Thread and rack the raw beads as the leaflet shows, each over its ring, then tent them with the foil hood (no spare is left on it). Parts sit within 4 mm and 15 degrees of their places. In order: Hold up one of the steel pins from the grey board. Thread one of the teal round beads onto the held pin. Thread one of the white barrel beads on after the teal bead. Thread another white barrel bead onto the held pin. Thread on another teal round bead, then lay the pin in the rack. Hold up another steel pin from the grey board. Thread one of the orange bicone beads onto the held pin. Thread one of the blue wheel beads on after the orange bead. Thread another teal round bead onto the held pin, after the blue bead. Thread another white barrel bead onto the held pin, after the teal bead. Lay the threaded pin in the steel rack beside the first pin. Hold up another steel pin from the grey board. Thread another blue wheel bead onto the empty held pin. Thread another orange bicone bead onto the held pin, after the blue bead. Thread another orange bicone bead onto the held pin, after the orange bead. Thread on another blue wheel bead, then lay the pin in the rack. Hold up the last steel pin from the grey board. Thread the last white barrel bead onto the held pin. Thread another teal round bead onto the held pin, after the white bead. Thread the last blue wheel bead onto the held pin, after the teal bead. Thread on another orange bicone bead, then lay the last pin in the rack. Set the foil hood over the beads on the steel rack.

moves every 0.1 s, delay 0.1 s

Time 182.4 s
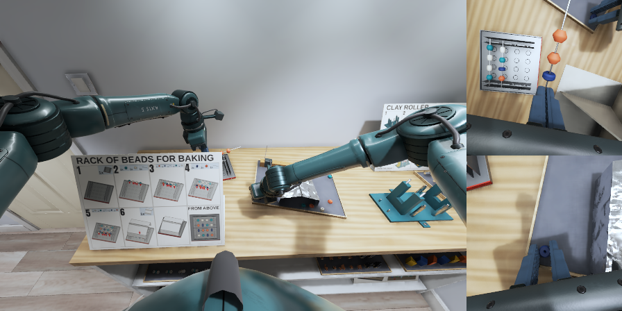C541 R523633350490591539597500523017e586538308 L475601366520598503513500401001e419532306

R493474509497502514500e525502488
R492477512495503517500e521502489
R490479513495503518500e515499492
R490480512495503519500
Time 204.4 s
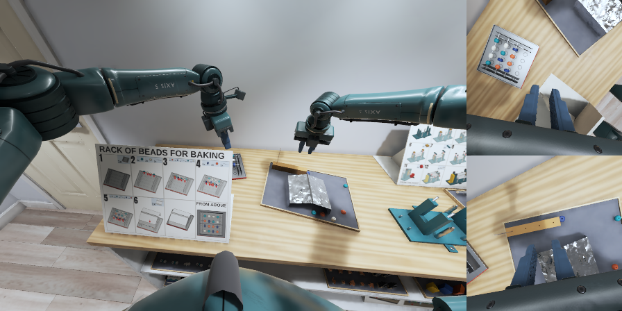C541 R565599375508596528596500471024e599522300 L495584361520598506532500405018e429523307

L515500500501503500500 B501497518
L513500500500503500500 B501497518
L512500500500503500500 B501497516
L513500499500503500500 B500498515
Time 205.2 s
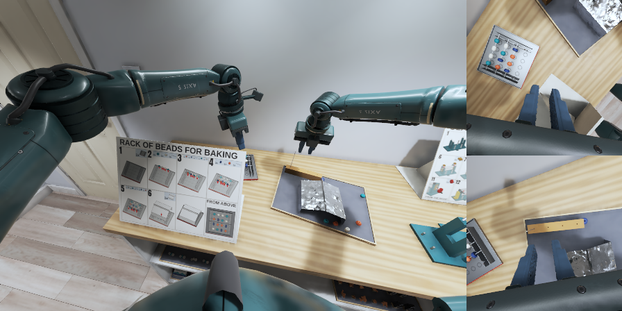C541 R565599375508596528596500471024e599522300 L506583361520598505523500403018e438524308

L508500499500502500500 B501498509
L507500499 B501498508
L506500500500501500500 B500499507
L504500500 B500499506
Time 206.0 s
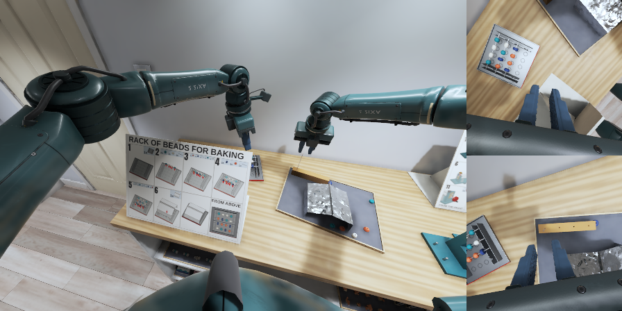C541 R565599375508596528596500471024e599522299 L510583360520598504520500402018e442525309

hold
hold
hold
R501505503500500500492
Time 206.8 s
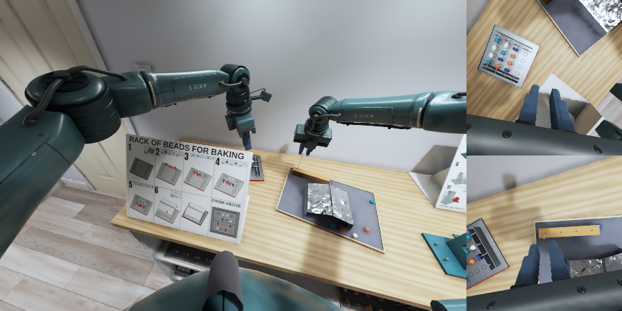C541 R567606379508596528596500471016e597527302 L510583360520598504520500402018e442525309

R501516503
hold
R500502499
hold
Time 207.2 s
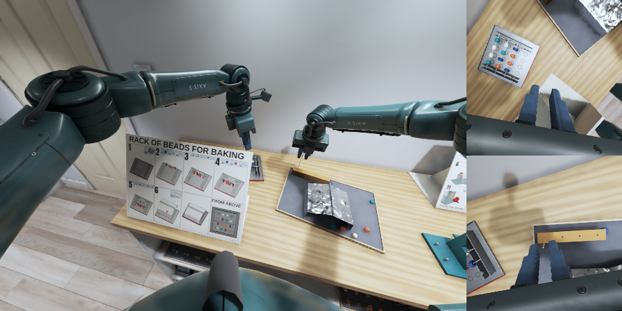C541 R567610380508596528596500471016e596529303 L510583360520598504520500402018e442525309

hold
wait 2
R500500500500500500484
hold
hold
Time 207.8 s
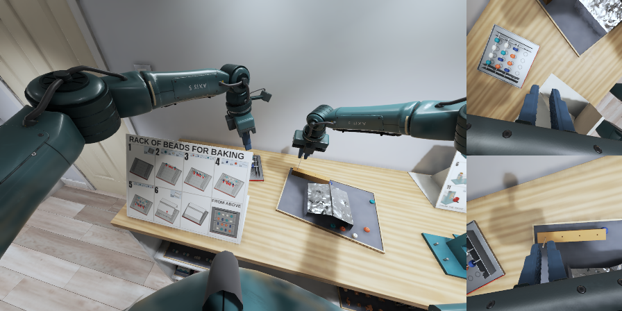C541 R567610380508596528596500471002e596529303 L510583360520598504520500402018e442525309

hold
R501500499
R502499498502500501500
R502496497503500501500
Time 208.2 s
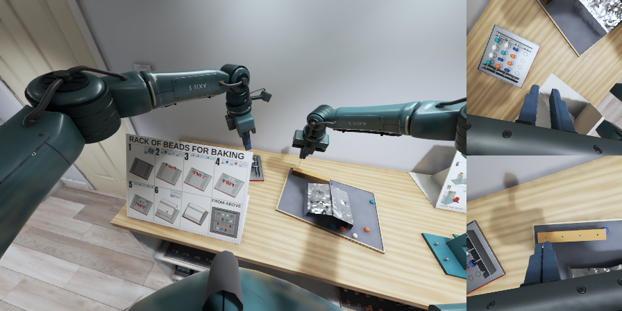C541 R568610379507595529596502471001e597529302 L510583360521598504520500402018e442525309

R502491498
R500489500
R499493500
hold
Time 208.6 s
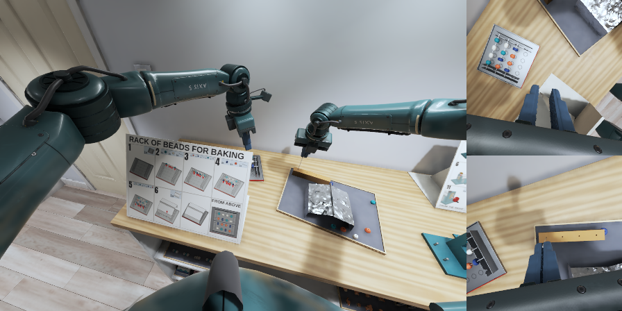C541 R568606379507595531596502471001e599527301 L510583360521598504520500402018e442525309

hold
R500494500 L501500500
R500487500
R500479500
R499475500500500501500
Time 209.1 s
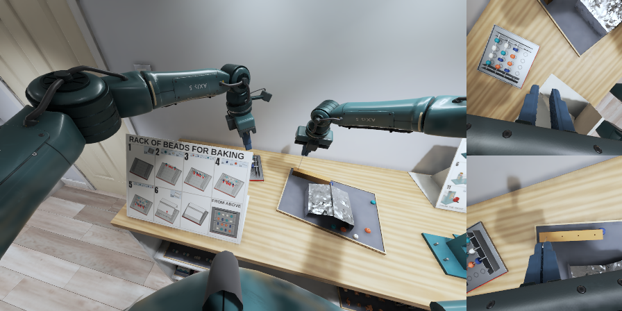C541 R568603379507595531596502471001e599525300 L510583360520598504520500402018e442525309

R496474498499500506500
R492478495497500511500
R489486493496500515500 L501500500
R487492492496500517500
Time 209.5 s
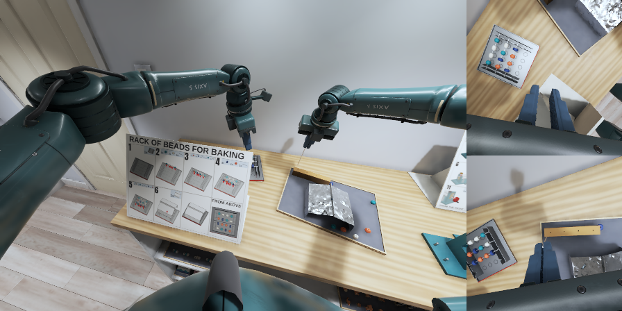C541 R566593378497596529595512471001e603523297 L510583360520598504520500402018e442525309

R487495491496500517500
R487494491496499518500
R486493491496499518500
R487493491496500518500
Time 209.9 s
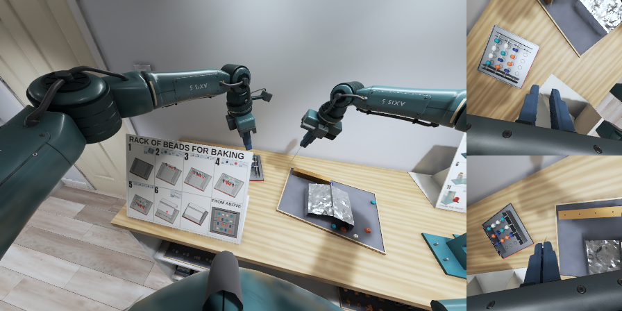C541 R560590374472593523589534471001e608527294 L511583360521598504520500402018e443525309

R488492491496500518500
R488491492496500518500
R488491492496499518500
R489491491495499518500e505508496
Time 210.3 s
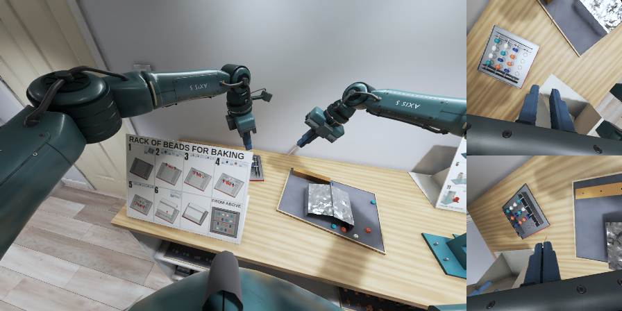C541 R555586370448584518578554468001e611532291 L511583360520598504520500402018e443525309

R489490491495500518500
R489490492496500518500
R489490491496500518500
R489490491496499518500
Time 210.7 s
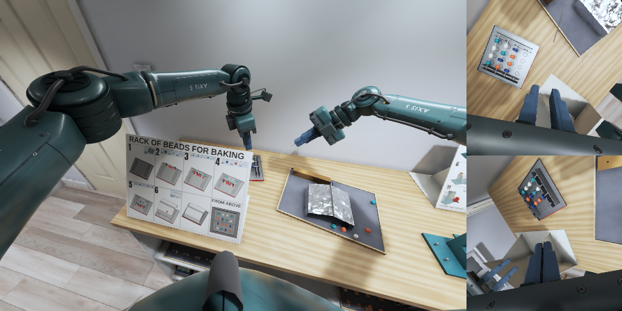C541 R550582367428568512561571465001e614536288 L511583360521598504520500402018e443525309

R489490491496499517500
R489491492496500517500
R488493493496500518500
R488495494496499517500
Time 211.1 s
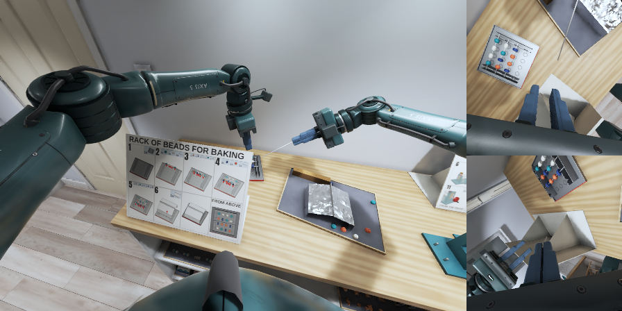C541 R546578363413549508542582460001e615542287 L511583360520598504520500402018e443525309

R490497497497500513500
R493499499498500509500
hold
hold
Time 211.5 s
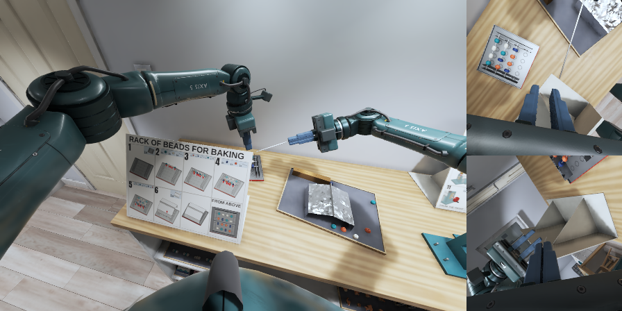C541 R542577362406533506527586457001e614546287 L511583360520598504520500402018e443525309

hold
L507501494
L513502489
R500500499 L514504489
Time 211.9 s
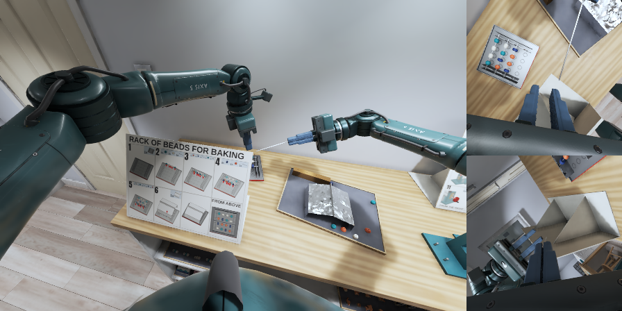C541 R542577362406533506527586457001e614546287 L513584359521598504520500402018e444524309

L510506493
L505508497
L503507499
L501504500
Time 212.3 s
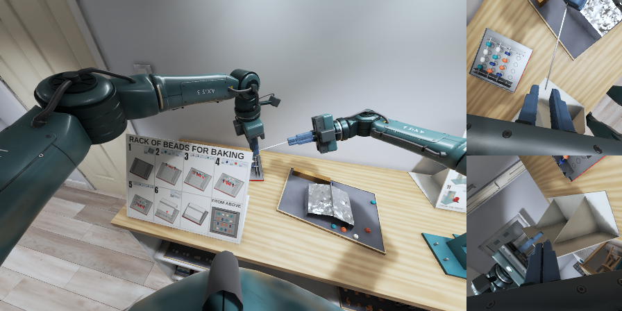C541 R542577362406533506527586457001e614546287 L516586356520598504520500402018e445526309

hold
hold
hold
L500501500500500500482
hold
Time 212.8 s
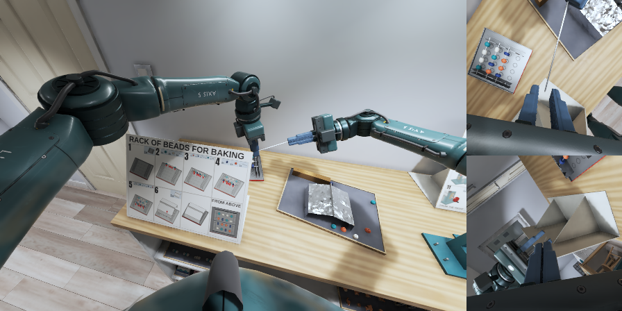C541 R542577362406533506527586457001e614546287 L516587356520598504520500402017e445526309

L500500500
hold
hold
hold
R500500500500500500520
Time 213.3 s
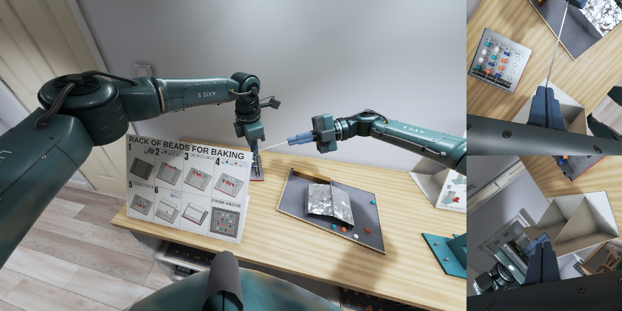C541 R542577362406533506527586457000e614546287 L516587356520598504520500402001e445526309

hold
hold
hold
hold
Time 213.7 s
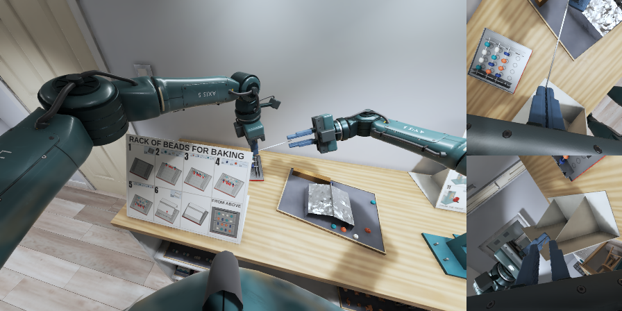C541 R542577362406533506527586457020e614546287 L516587356520598504520500402001e445526309

hold
R504498499
R512495498500500499500
R520493493502501495500
R525494487504501488500
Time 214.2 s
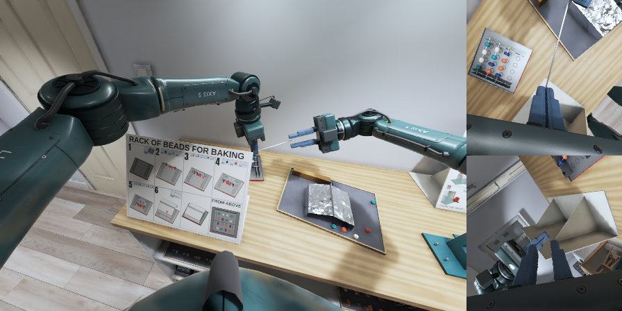C541 R545575361406534506528586457020e617544284 L516587356520598504520500402001e445526309

R526501481505501484500
R525511479506502482500
R523520478506502482500
R522523478506501482500
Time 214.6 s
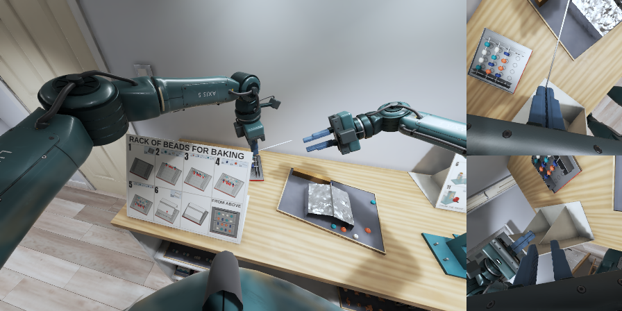C541 R556578353417554513547580463020e624539273 L516587356521598504520500402001e445526309

R522523478506501482500
R522524477506502482500
R522524477506502482500
R522524478506501481500
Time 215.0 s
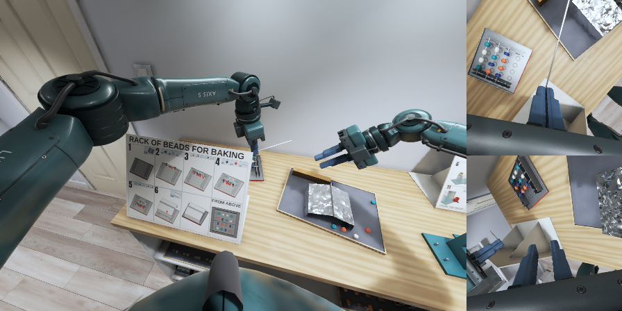C541 R565588343434573520566568468020e629538261 L516587356521598504520500402001e445526309

R521524478505501481500
R521523478506502482500
R522523477506502482500
R522523477506502481500
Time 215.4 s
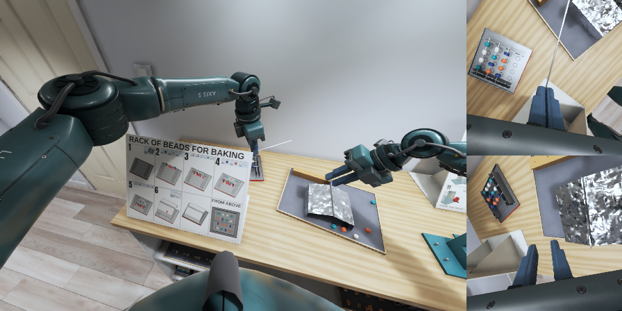C541 R574598334457585529581551472020e632539250 L516587356521598504520500402001e445526309

R522523478506502481500
R522523478506501482500
R522523477506501482500
R522523477506502481500
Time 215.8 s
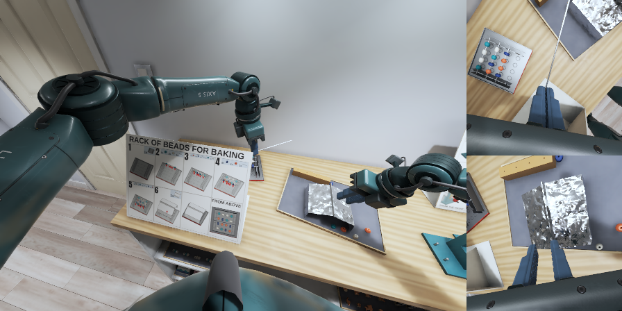C541 R584608325482591538592530473020e633539241 L516587356520598504520500402001e445526309

R522523478506502481500
R522522478506502482500
R518520481505501485500
R513516487504501489500
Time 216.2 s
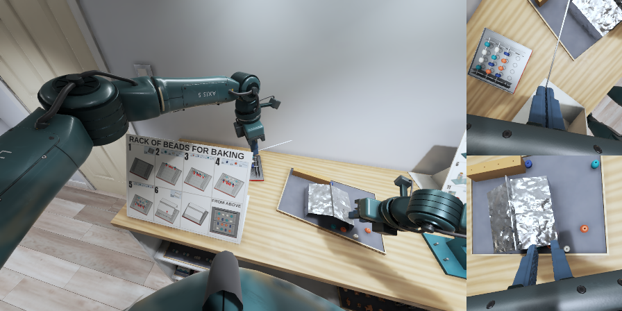C541 R593618315507589546596507471020e633539236 L516587356520598504520500402001e445526309

R508510493502500493500
R503504497501500497500
hold
hold
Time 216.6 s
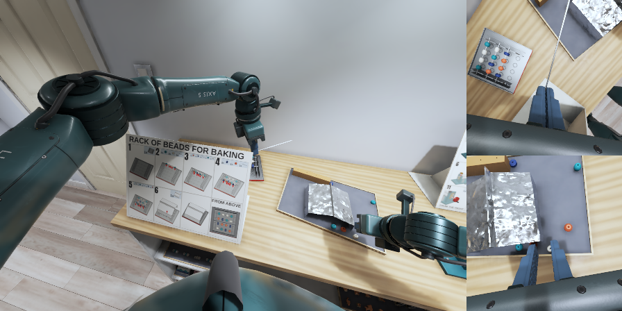C541 R596622312514586548596500471020e633539237 L516587356520598504520500402001e445526309

hold
hold
hold
R501500501
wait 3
R500500500499497500500
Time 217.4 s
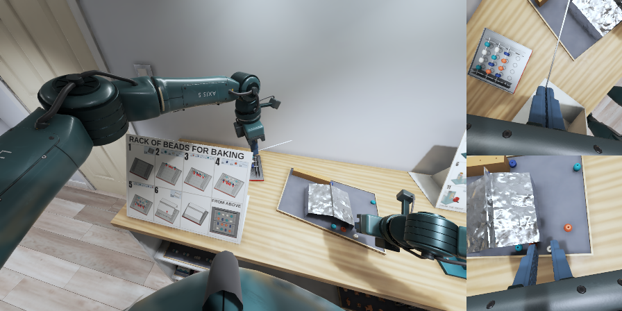C541 R596622312514586548596500471020e633539237 L516587356520598504520500402001e445526309

R500501500499494500500
R501502501498489500500e499501491
R501502501497485500500
R501503501496483500500
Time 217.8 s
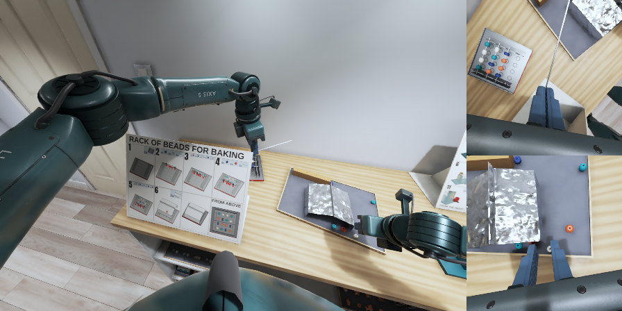C541 R596622313509588548599499483020e633538234 L516586356520598504520500402001e445526309

R501503500496482500500
R501503500496482500500
R501504500496483500500
R501508501497485500500
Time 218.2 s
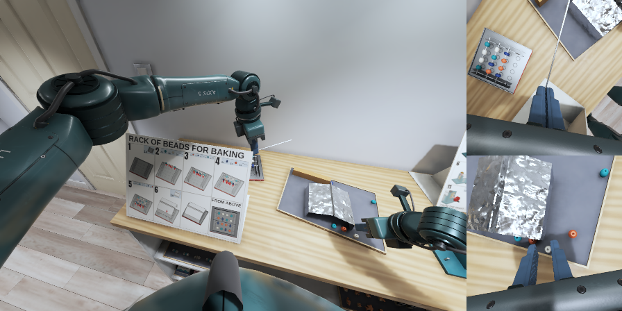C541 R596623313497590543600499508020e633537233 L516586356520598504520500402001e445525309

R500514501497488501500
R500519500498493500500
R500523499
R500521499
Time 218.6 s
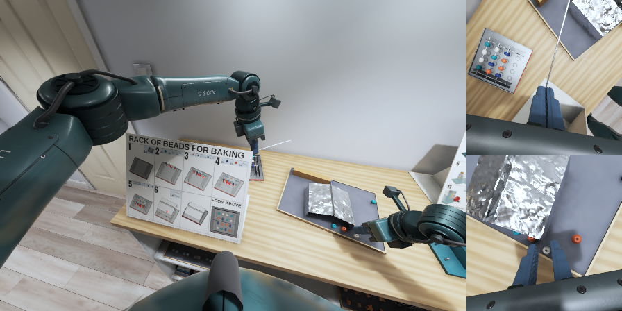C541 R597629313491591539597500523020e633538237 L516586356520598504520500402001e445525309

R500515500
R500508499
hold
hold
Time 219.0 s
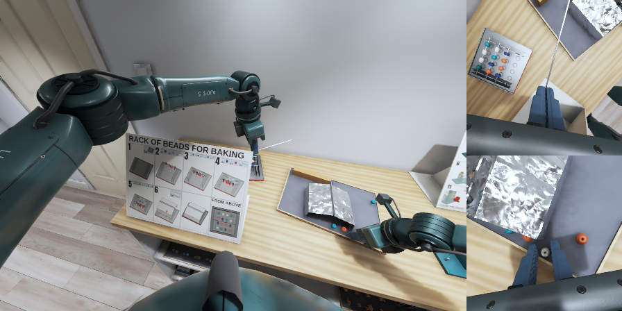C541 R597635313491591539597500523020e633539240 L516586356520598504520500402001e445525309

hold
R500500500500500500490
hold
hold
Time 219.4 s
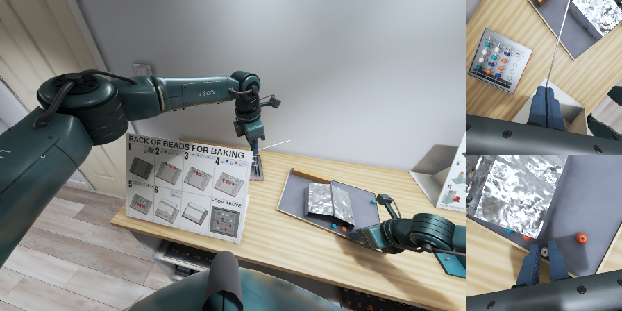C541 R597635313491591539597500523013e633539240 L516586356520598504520500402001e445525309

hold
R500495501
R500485501500500500497
R499472502499501502497
R496460505498502506497
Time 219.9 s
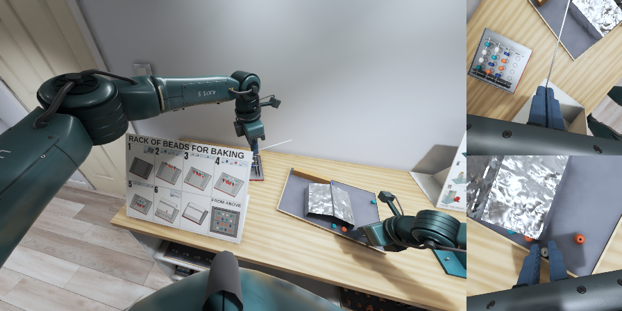C541 R596628313491592539598501522013e633538236 L516586356520598504520500402001e445525309

R493454509495503510497e499499485 Le500500501
R490455512493505513497
R487457515492506516497
R486459514491506517497
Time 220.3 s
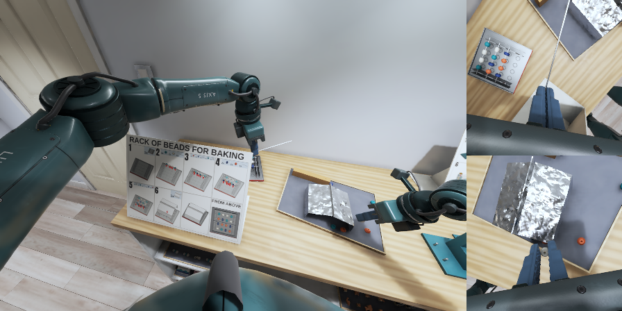C541 R593610318476592532597520515013e633539233 L516587356520598504520500402001e445527309

R487458515491506517497
R487459515492506517500
R486459515492506517500
R486459516492506517500
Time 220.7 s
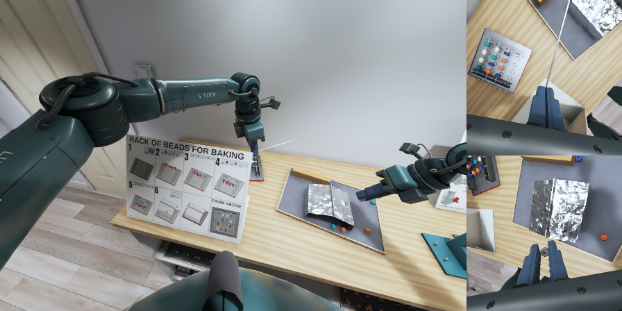C541 R587592324456587524589545503013e633538239 L516587356520598504520500402001e445526309

R484464518491506517497
R481472522491507517497
R477481527492507517500
R473489532492506517500
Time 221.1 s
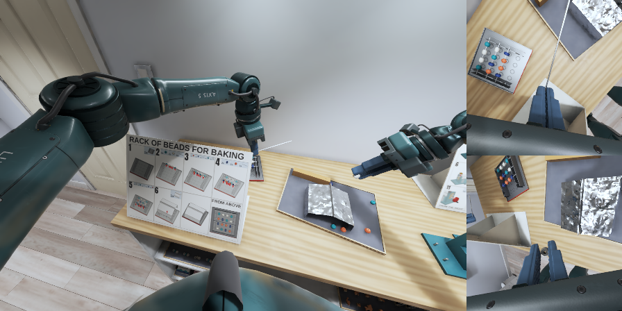C541 R579579333437576518575565488013e632537250 L516587356520598504520500402001e445526309

R471494535492506517500
R470495536492506516500
R470495535492507516500
R470495535492507517500
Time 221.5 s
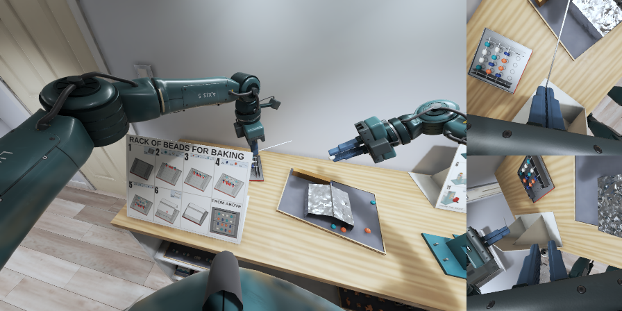C541 R566577348422561515556579473013e627538266 L516587356520598504520500402001e445526309

R470495534493507517500e485504533
R469496533493506516500
R473497526494505514500
R478499514495504510500
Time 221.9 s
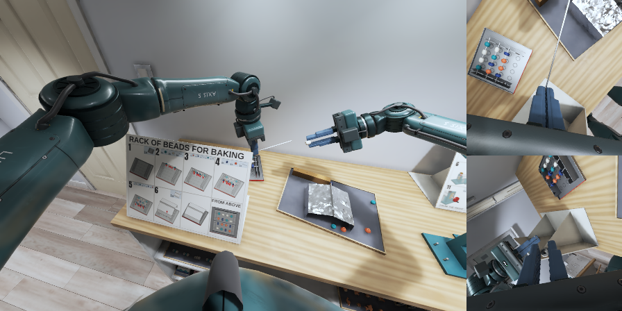C541 R553575361411542516534586461013e620541279 L516587356520598504520500402001e445526309

R487500505497503506500
hold
R499501500
R500500500500500500500
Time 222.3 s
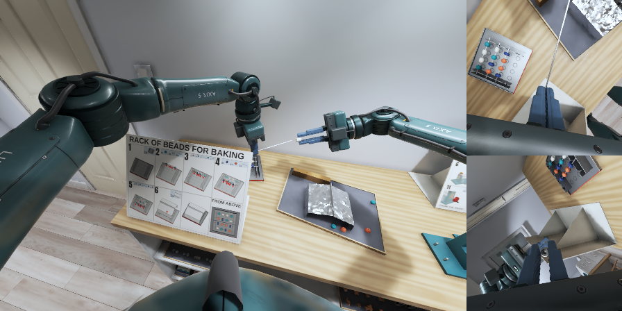C541 R550575363409538518528586457013e619542281 L516587356520598504520500402001e445526309

hold
hold
hold
R500500499
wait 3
R499502503
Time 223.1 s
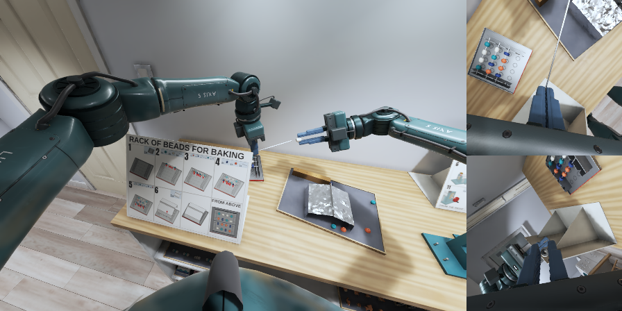C541 R550575362409538518528586457013e619542281 L516587356520598504520500402001e445526309

R499503505500500500497
R498504506500500500497
R497504506
R497503504500501500500
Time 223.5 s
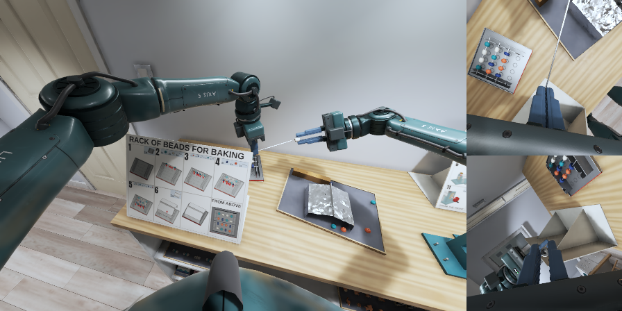C541 R549576365409538518528586457013e618543283 L516587356520598504520500402001e445526309

R496502501
R495502499
R493502499
R491502499
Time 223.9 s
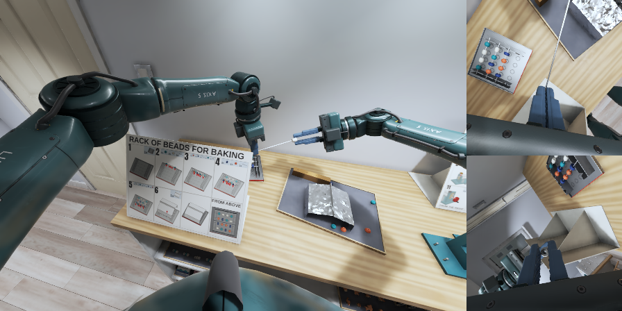C541 R547577365409538518527586457013e618543283 L516587356520598504520500402001e445526309

R488503498
R482504496
R477505495
R473506495
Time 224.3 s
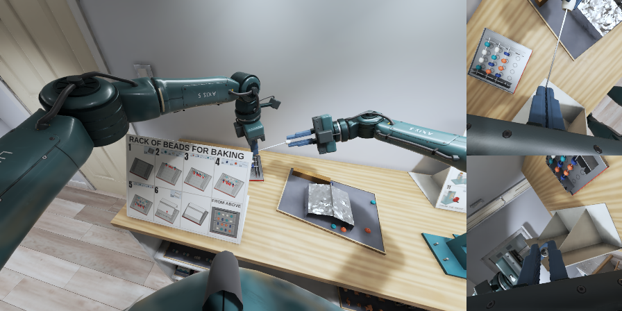C541 R540578363409538518527586457013e617544284 L516587356520598504520500402001e445526309

R471506494501500500500
R469506494
R470506494
R475506495
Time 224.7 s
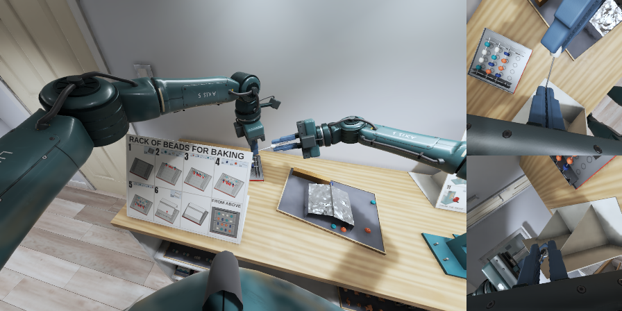C541 R527581361409538518528586458013e614545287 L516587356520598504520500402001e445526309

R481504496
R490502498
hold
hold
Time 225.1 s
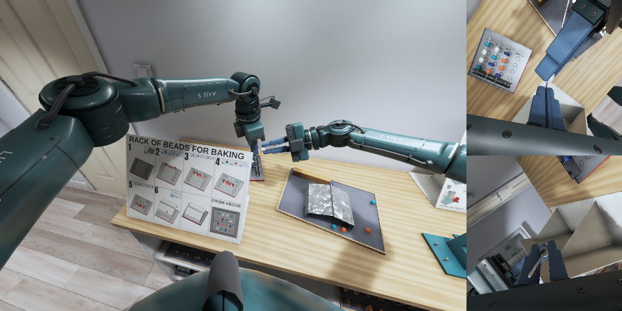C541 R522582360409538519528586457013e613546288 L516587356520598504520500402001e445526309

R500500500500500500510
hold
hold
hold
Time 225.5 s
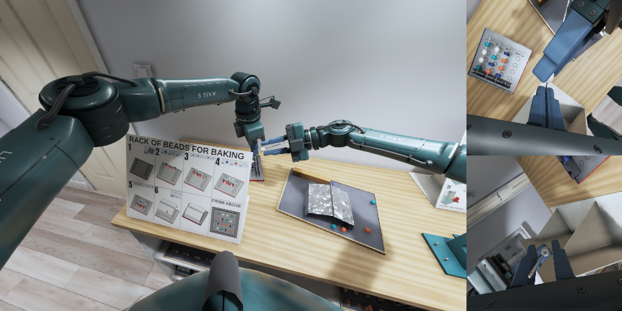C541 R522582360409538519528586457023e613546288 L516587356520598504520500402001e445526309

R501499500
R508497499
R518493498501499499500
R530489497505495495500
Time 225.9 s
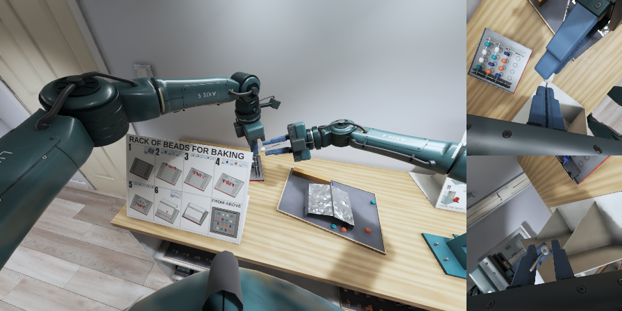C541 R526581359410539518528586458023e615545286 L516587356520598504520500402001e445526309

R539487496508491491500
R543490496510489489500e510485488
R544496495511489489500
R543504495511489489500
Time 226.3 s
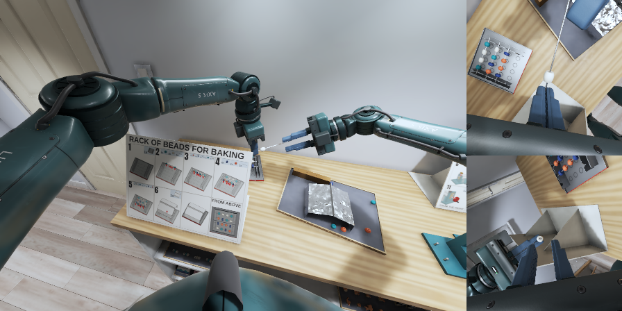C541 R543577357414549512545586476023e619540282 L516587356520598504520500402001e445526309

R544510494510489489500
R544513494510489489500
R544514494510489489500
R543515494511489489500
